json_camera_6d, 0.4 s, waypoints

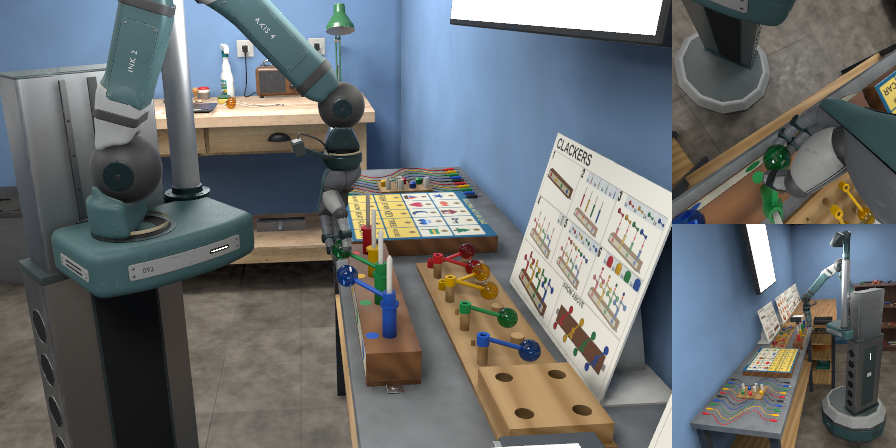R 11 41 1134, 22 93 -29, -25 33 91, 25, tips 15 26 124, 24 67 125, 6 65 125. Base. Camera 541, -2 -95 -32
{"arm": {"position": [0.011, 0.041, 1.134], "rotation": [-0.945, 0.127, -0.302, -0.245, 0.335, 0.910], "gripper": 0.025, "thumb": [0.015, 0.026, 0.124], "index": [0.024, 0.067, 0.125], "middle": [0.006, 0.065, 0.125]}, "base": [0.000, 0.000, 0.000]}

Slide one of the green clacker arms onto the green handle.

{"arm": {"position": [0.012, 0.039, 1.137], "rotation": [-0.958, 0.114, -0.262, -0.212, 0.331, 0.920], "gripper": 0.010, "thumb": [0.016, 0.052, 0.116], "index": [0.022, 0.052, 0.121], "middle": [0.006, 0.054, 0.121]}, "base": [0.000, 0.000, 0.000]}
